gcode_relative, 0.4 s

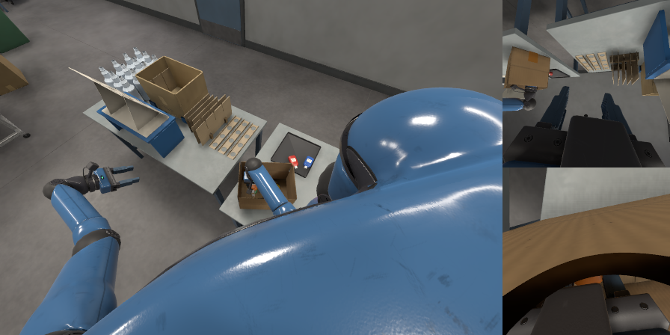R 389 -220 71, -1 0 -100, -53 -85 0, 45. L 639 263 265, 16 -81 -57, 99 9 14, 56. Base. Head -30 62. Camera 87 -32 947, 41 -24 -88, -50 -86 0

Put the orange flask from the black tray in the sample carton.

T1 G91 G1 X-0.5 Y0.3 Z-20.4 A0.0 B0.0 C0.0 S35.0
